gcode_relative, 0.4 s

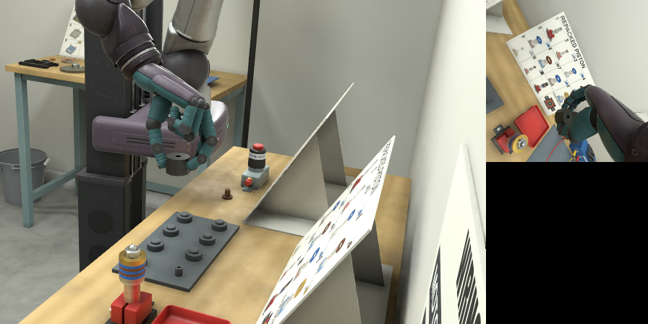R 175 -469 264, 7 -32 -94, 99 16 2, 27, tips 16 25 124, 24 67 125, 6 66 125, -10 43 56, -22 42 51. Base. Camera 354 -1195 536, -11 93 -34, 99 15 8

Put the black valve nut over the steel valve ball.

G91 G1 X-34.3 Y-18.5 Z-64.0 A0.0 B0.0 C-0.5 S12.4
